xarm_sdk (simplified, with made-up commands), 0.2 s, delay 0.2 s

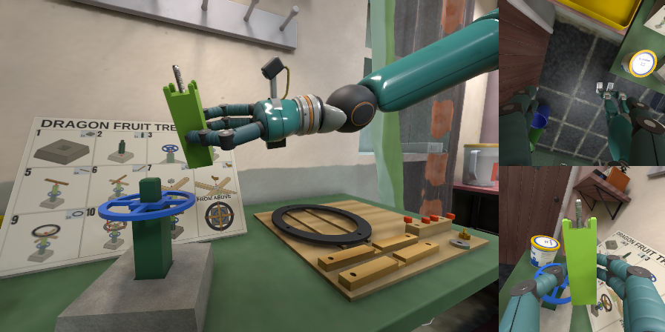R 442 -183 254, 59 80 -14, 76 -48 43, 30, tips 0 -24 144, 12 24 146, -12 24 146. L 443 417 429, 0 0 -100, 0 -100 0, 126, tips 0 75 145, 12 -74 147, -12 -74 147. Base. Head -40 6. Camera 178 -59 230, 76 -64 -11, -64 -76 0
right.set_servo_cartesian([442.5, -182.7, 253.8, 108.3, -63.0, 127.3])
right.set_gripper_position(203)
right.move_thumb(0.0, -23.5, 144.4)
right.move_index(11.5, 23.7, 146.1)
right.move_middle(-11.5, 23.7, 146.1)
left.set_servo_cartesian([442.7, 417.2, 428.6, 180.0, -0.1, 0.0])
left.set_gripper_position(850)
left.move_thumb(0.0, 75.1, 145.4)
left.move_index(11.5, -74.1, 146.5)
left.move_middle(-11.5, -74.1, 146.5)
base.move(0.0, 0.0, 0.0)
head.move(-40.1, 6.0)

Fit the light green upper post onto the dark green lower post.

right.set_servo_cartesian([454.9, -129.4, 253.5, 99.7, -87.5, 133.7])
right.set_gripper_position(102)
right.move_thumb(0.0, 6.9, 129.8)
right.move_index(11.5, -0.5, 136.8)
right.move_middle(-11.5, -1.4, 137.0)
left.set_servo_cartesian([443.1, 417.3, 427.5, 179.9, 0.0, 0.0])
base.move(0.0, -0.1, 0.0)
